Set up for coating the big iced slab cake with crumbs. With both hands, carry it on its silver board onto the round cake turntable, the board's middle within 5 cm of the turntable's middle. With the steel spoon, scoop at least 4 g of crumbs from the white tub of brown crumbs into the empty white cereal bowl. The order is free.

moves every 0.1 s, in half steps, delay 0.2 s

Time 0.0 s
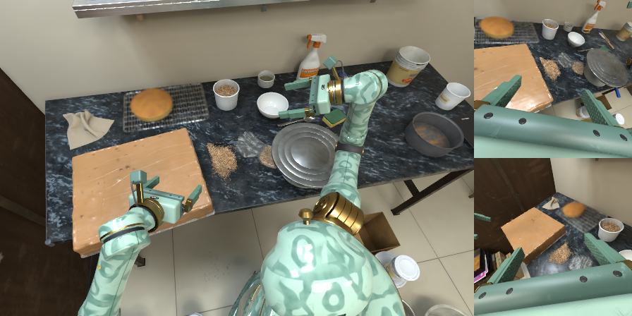C557 R535629383413544522525500597110e600676372 L461648323524558578597493475110e428667235

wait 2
R498504504500496496500
R494514513498492490500
R491524524496488485500
R490536533494484480500 L501498498
R488546541491480476500
R489558548487476475500e519466498
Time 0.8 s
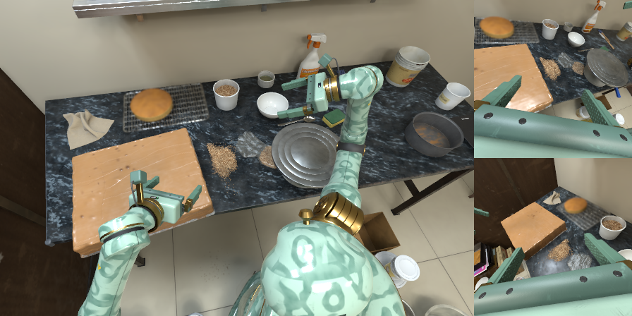C557 R534632386415549517519500598110e602674372 L461648324524558578597493476110e428667235

R492568556486474474500e521458497
R499580565483474475500e516456499
R506590569482476476500e508454501
R518600572483478479500e506454501
R530604575486482483500
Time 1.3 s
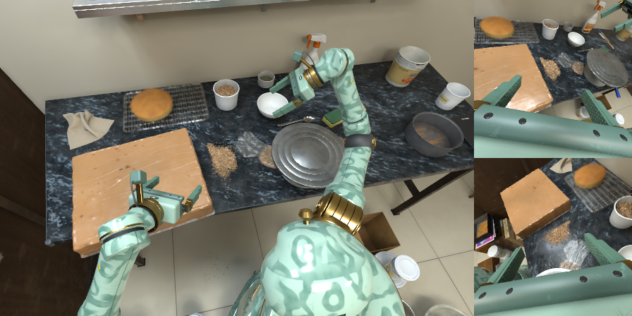C557 R531651401429570488496512599110e606663371 L461648323524558578597493476110e428667235

R544604577490488484500
R560600576493492486500
R573594575500496487500
R581582572507498485500
R588566568512498483500
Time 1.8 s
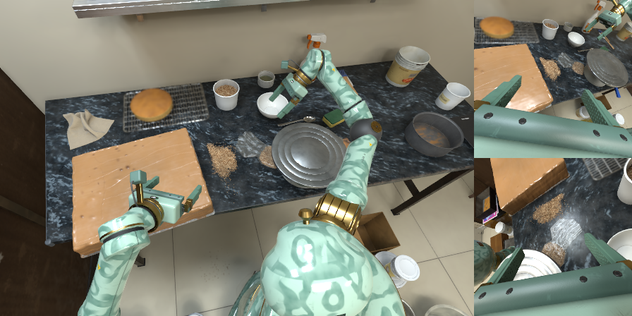C557 R540675419441576472485524596110e604653373 L461648323524558578597493476110e427667235

R590550563519496482500
R586532557522496481500
R580518552522494481500
R568506544521492483500
R556500536521492483500
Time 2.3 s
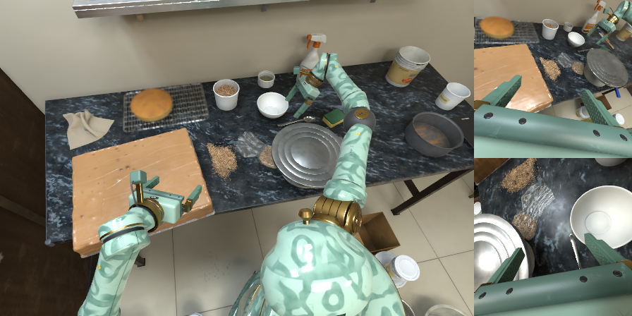C557 R562691437453586479485515598110e596645376 L461648323524558578597493476110e427667235

R542494528517494486500
R530492520513494491500
R517494512507496494500
R506498505503498497500
hold
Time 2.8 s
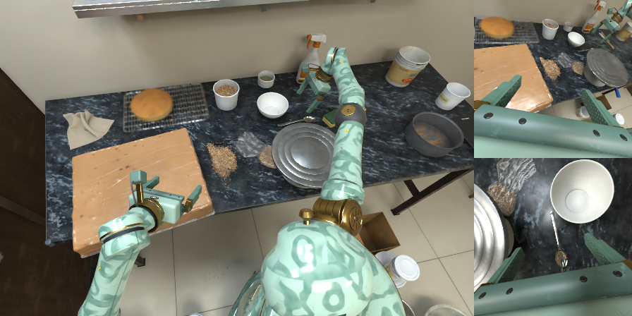C557 R576692446466594492479501598110e588644379 L461648323524558578597493476110e427667235

hold
hold
hold
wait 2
R499498497
hold
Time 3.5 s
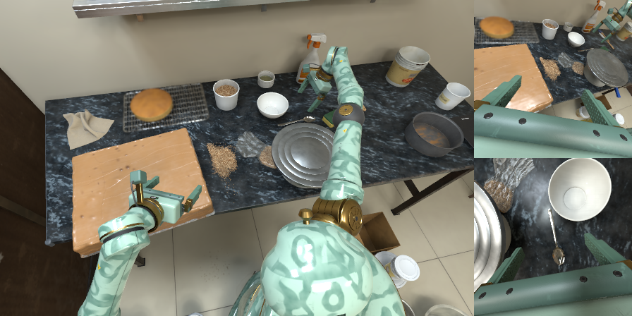C557 R576691447466594493479500598110e588644378 L461648323524558578597493475110e427667235

hold
hold
R500502500 L500504500e494496493
R500516500e495502502 L500518500e482492481
R500530500e496510500 L498532499e474494475
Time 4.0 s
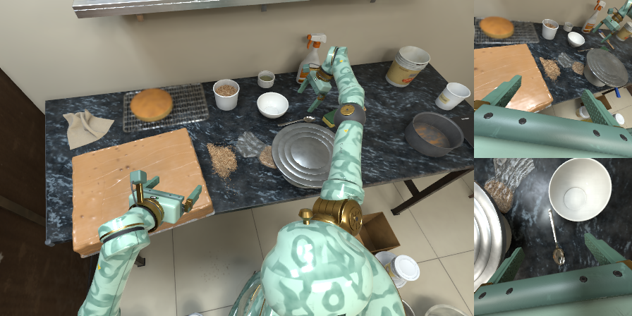C557 R576691446466594493479500598110e589643378 L461648323524558578597493475110e427667235

R500534500e500516500 L498536499e475500478
R500524500e503514499 L501524498e481498483
R503508497e503502499 Le491488487
L504498495
hold
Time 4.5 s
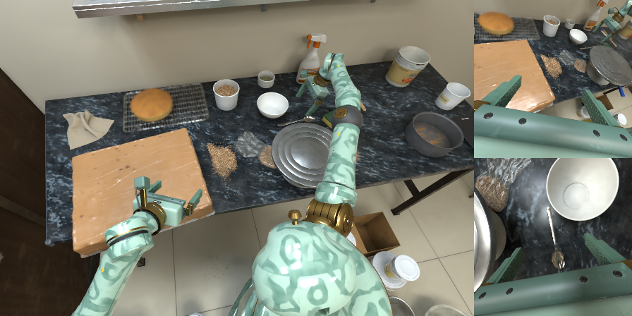C557 R576698447466594493479500598110e588646378 L461655324524558578597493476110e422666230

R500500500
hold
R500502500500500500460
R496514498500502500460
R491534496500502500460
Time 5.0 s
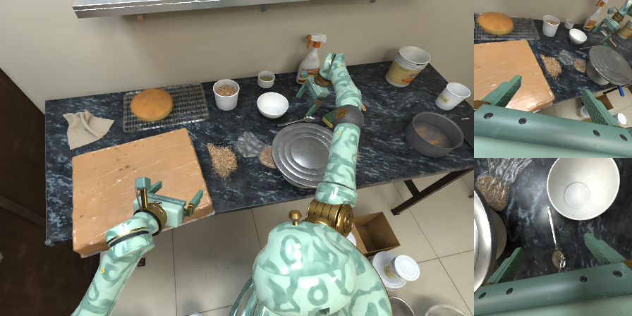C557 R576698446466594493479500598110e589646378 L461655323524558578597493476110e422665229

R483558494500502500460
R478576495500502500467
R478584495500502500500
R482580496
R490564498502502501500
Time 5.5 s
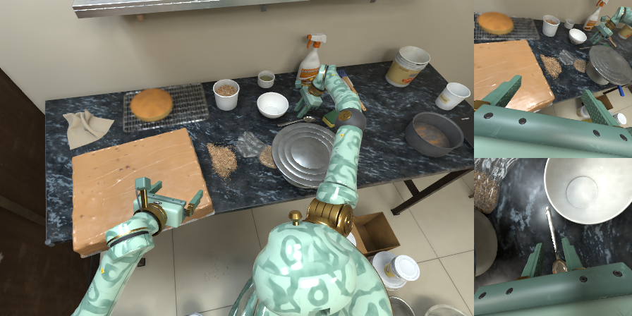C557 R571714445467594493481501598033e592650378 L461655323524558578597493476110e422665229

R498542499
R501518498
hold
R500498500
hold
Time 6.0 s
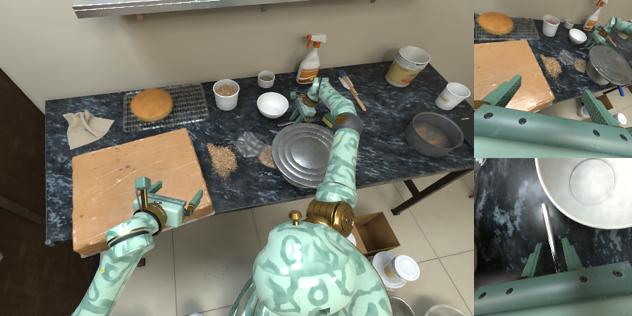C557 R570724445466594494482500598033e592654378 L461655323524558578597493476110e422665229

hold
R500500500
R500504500
R501506498
R501508498
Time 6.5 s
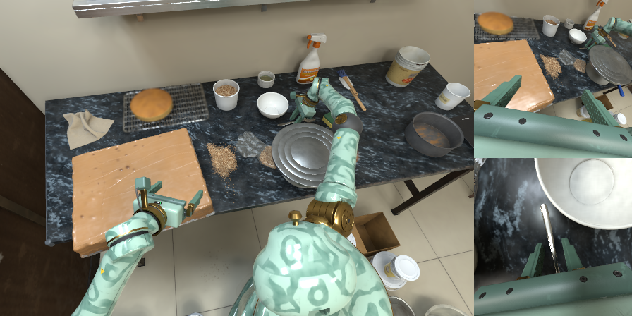C557 R570725445466594494482500598033e592654379 L461655323524558578597493476110e422665229

R501498498
hold
R500500500
hold
hold
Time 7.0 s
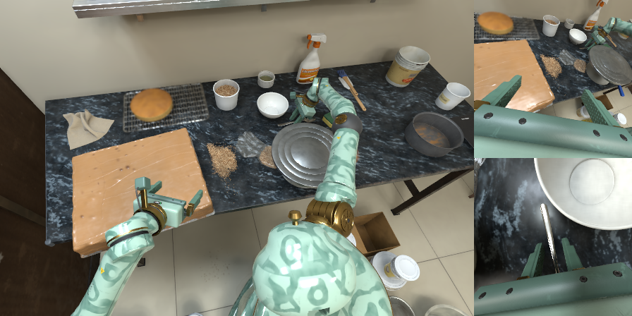C557 R570725445466594494482500598033e592654379 L461655324524558578597493476110e422665229

hold
R501498498
R501498498500500500495
hold
R500498500500500500495
hold
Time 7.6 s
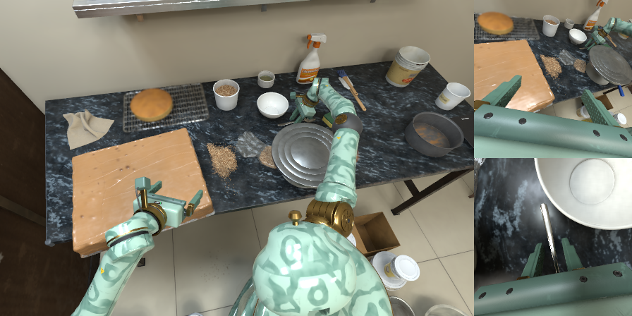C557 R570725445466594494482500598028e592654379 L461655323524558578597493476110e422665229

R500498500500500500495
hold
R501498498500500500495
hold
R501500498500500500496
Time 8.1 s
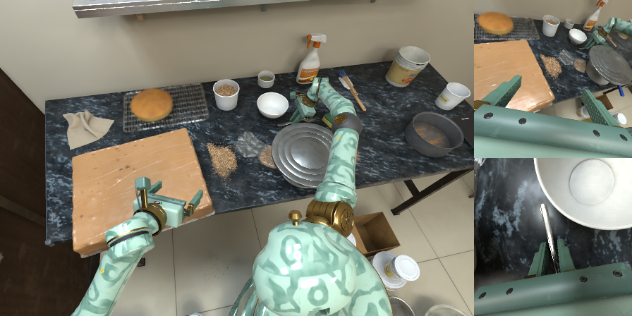C557 R570725445466594494482500598013e591654379 L461655323524558578597493476110e422665229

hold
R500500500500500500497
hold
R500498500
R501488498
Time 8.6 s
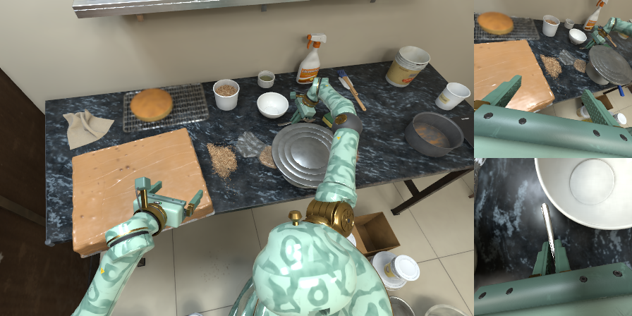C557 R570725445466594494482500598009e591654379 L461655323524558578597493476110e422665229

R501474498
R500452500
R500434500
R500418500
R499412497
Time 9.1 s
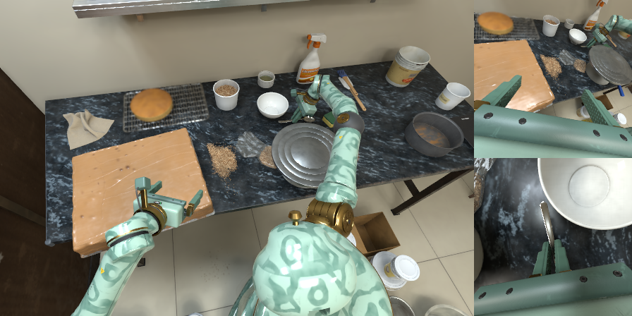C557 R570718445466594494482500598008e592650378 L461655323524558578597493476110e422665229

R499420497
R501436498
R500464500
hold
R501498498
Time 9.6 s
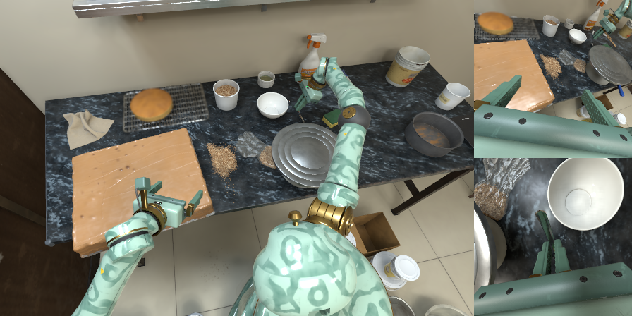C557 R570699445466594494482500598009e592643376 L461655323524558578597493476110e422665229

R501498498
hold
R498500499
R491506496502498496500
R482512492501494494500
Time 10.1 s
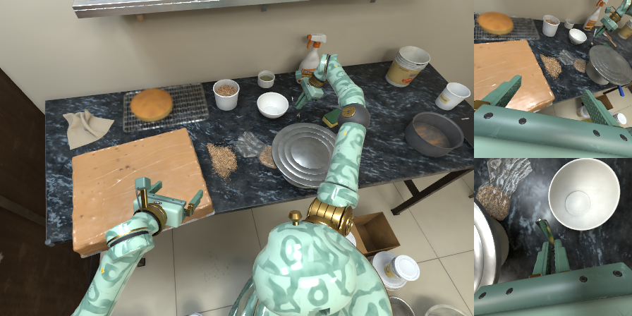C557 R570698445466594494482500598008e591642376 L461655323524558578597493476110e422665229

R473516488501492492500
R469520486501492492500
R472522485501492492500
R476522485503492493500
R483524488502494495500
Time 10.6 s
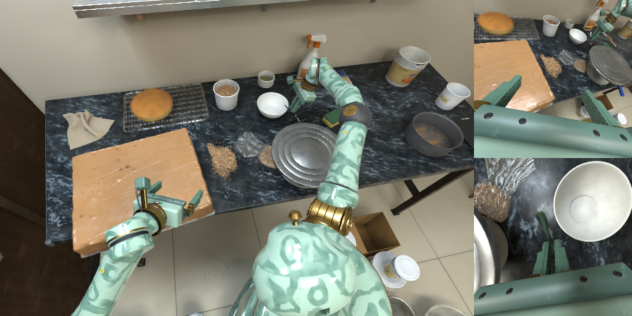C557 R564702443473596493476500597008e591640376 L461655323524558578597493476110e422665229

R494528493502496495500
R509534500501498494500
R520536505501502494500
R525538507502504496500
R527540508502504496500
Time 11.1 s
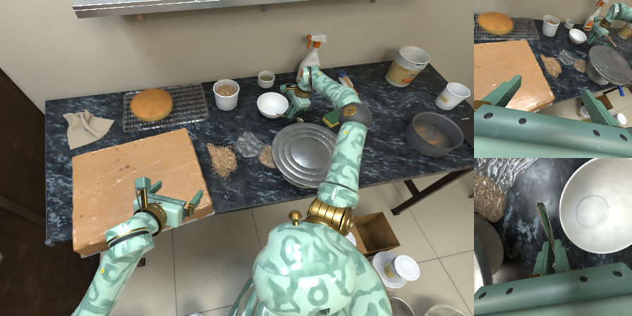C557 R563711441480598494473500596008e591641376 L461655323524558578597493476110e422665229

R525542507502504495500
R523542508502506495500
R515536507
R507528503501502498520
R504514502
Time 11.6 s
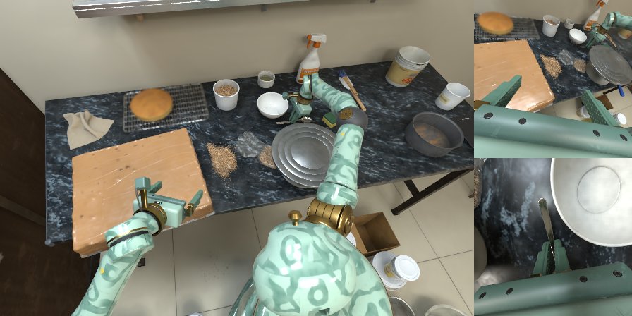C557 R568721443483598496477500597008e591646377 L461655323524558578597493476110e422665229

hold
R501498498
hold
hold
hold
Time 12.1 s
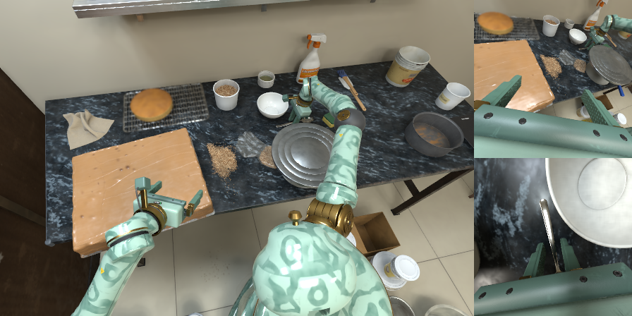C557 R569724444484599496477500597028e591648378 L461655323524558578597493476110e422665229

R510500502500502500494
R518502504
R520504505500504500500
R517504506
R510504502
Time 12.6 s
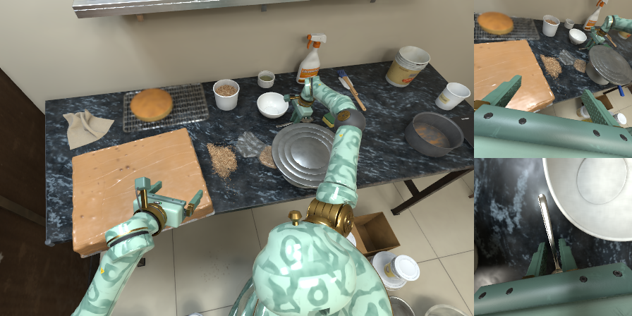C557 R572725444484599496479500598022e591649378 L461655323524558578597493476110e422665229

hold
hold
R501498498500500500493
hold
R501498498500500500494
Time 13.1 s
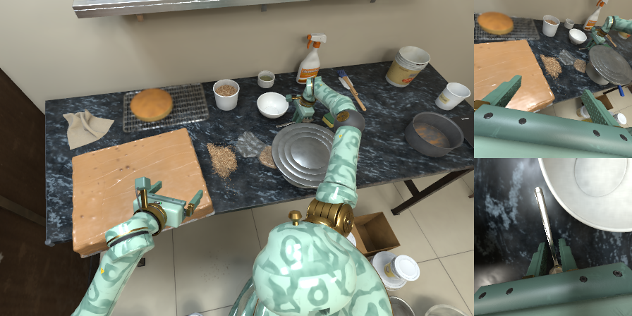C557 R573725445484599497479500598015e591650378 L461655323524558578597493476110e422665229

hold
R500500500500500500497
hold
R500498500
R500490500
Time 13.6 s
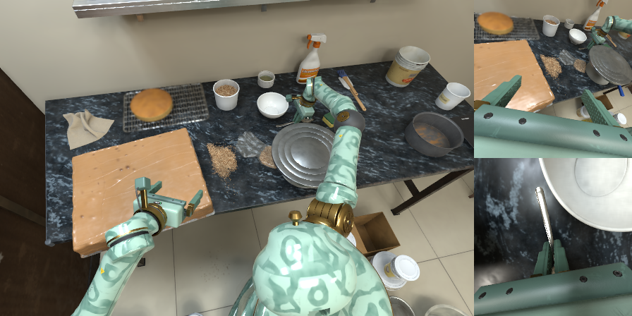C557 R573725445484599496479500598006e591650378 L461655323524558578597493476110e422665229

R500476500500500500497
R501458498
R501444498
R500430500
R500424500
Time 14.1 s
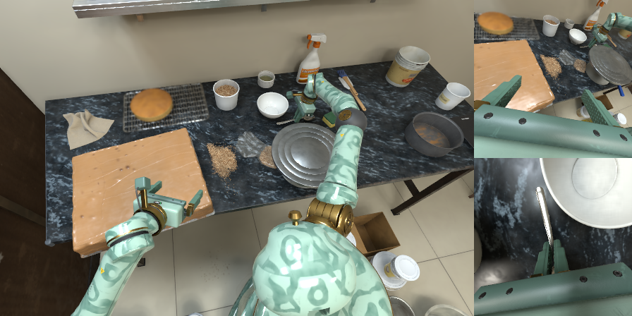C557 R573719445484599496479500598006e592648378 L461655323524558578597493476110e422665229

R501428498
R501436498
R500452500
R500468500
R499484497
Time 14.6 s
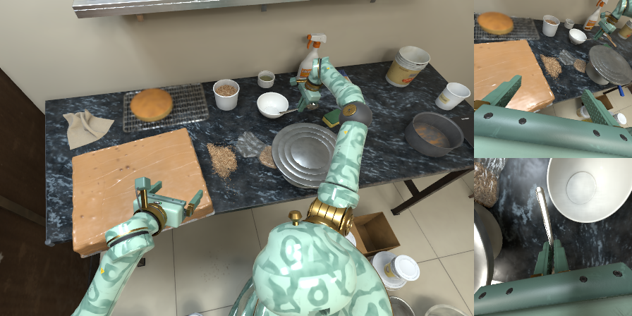C557 R573701445484599497479500598006e591639375 L461655323524558578597493476110e422665229

hold
R501498498
hold
R500496500
R500482500
R501462498
R502434495500508500500
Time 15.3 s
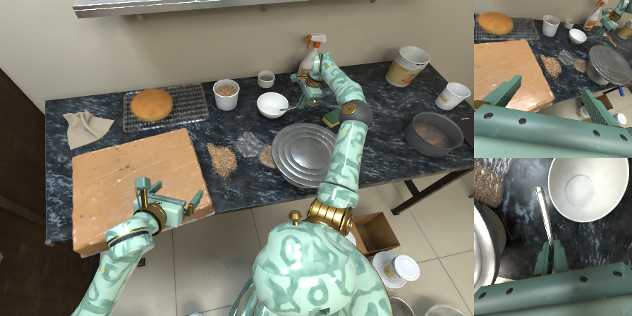C557 R573698445484599496479500598006e590637375 L461655323524558578597493476110e422665229

R505418489500518500500
R508438477500534500500
R513472466500550500500
R517494462500560500500
R519498463500562500500
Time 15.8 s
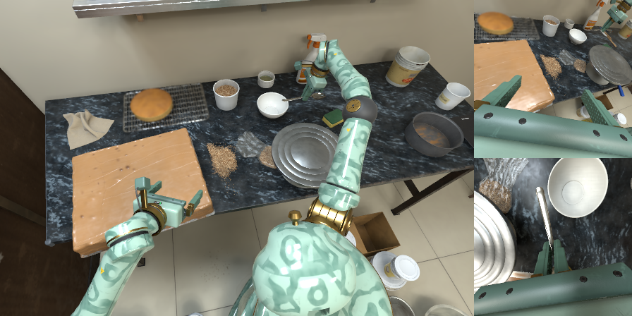C557 R574683443483599499492500600006e591629371 L461655323524558578597493476110e422665229

R517500462500562500500
R517500462500562500500
R517500462500562500500
R520500461500562500500
R520500461500562500500
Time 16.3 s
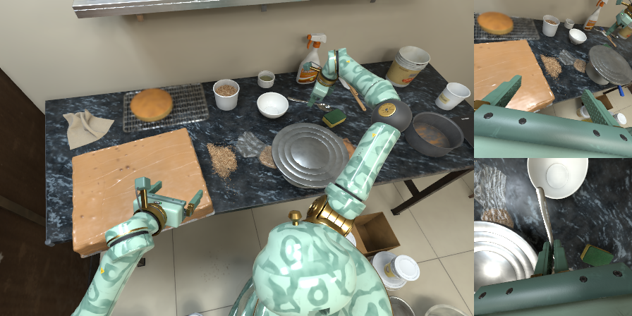C557 R579683432485599509551500586006e605619356 L461655323524558578597493476110e422665229

R517500462500562500500
R517500462500562500500
R520500461498562499500
R520500461498562499500e507478466
R518500460500562500500e524496467
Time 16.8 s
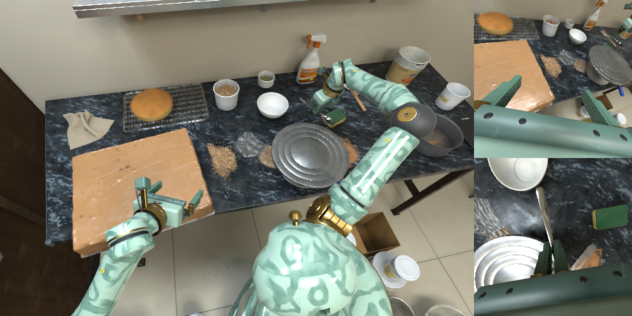C557 R584684423492598515587500550006e607612347 L461655323524558578597493476110e422665229

R520502461500562500500e535508467
R520502461500562500500e536514470
R520500461500562500500e535518472
R519500458500562500500e536522475
R519500458500562500500e536526479
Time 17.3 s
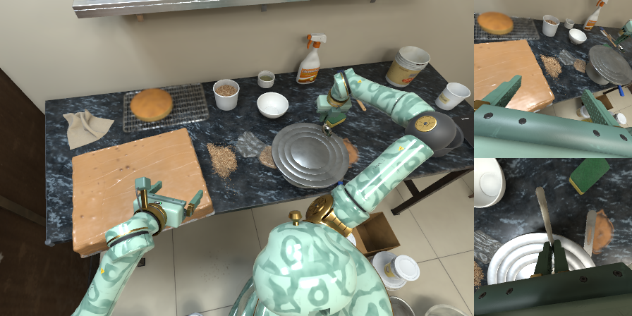C557 R589685412502598517599500489006e615612337 L461655323524558578597493476110e422665229

R519500458500562500500e537530482
R519502458498562499500e536536483
R518502460498562499500e533536486
R518502460500562500500e523524484
R519500458500562500500e522520481
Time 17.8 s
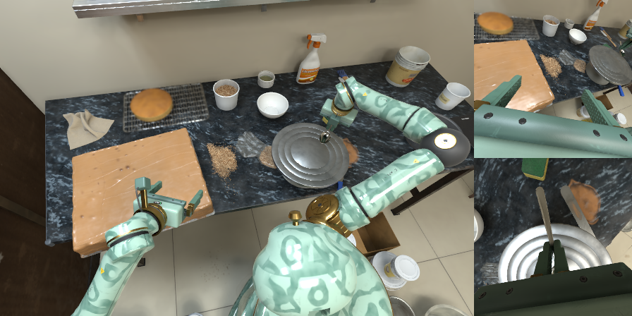C557 R594685401511598513578500437006e625620331 L461655323524558578597493476110e422665229

R520500456500562500500e519518482
R519502458500562500500e521522483
R518504460498560499500e516518483
R515510463498554499500
R510522474500536500500
